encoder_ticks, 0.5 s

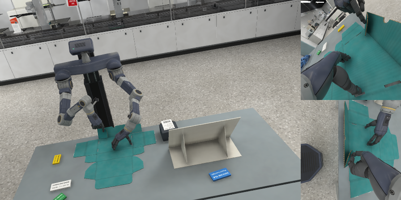R joints 6 56 -46 88 45 -115 6, 439 -34 893, -31 -34 -89, 60 65 -46, 0, tips 33 78 95, 28 110 121, 5 40 64, -10 38 59, -22 37 54. L joints 18 70 -60 31 94 -83 -87, 617 129 814, 2 -5 -100, 3 100 -5, 96, tips 15 12 122, 21 -106 124, 4 -107 126, -13 -107 122, -28 -104 102. Torso joints 504. Base. Camera 2021 158 1932, -86 13 -50, 23 96 -14
2119,2690,1527,3053,2560,739,2116,0,33,78,95,28,110,121,5,40,64,-10,38,59,-22,37,54,2253,2849,1369,2406,3118,1104,1059,96,15,12,122,21,-106,124,4,-107,126,-13,-107,122,-28,-104,102,504,0,0,2048

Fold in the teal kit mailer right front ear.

2156,2739,1442,3020,2638,797,2138,0,33,78,95,29,114,120,5,40,65,-10,37,59,-21,38,55,2227,2839,1356,2365,3103,1120,1049,96,17,8,123,21,-106,124,0,-108,127,-13,-107,122,-28,-104,102,502,0,0,2048
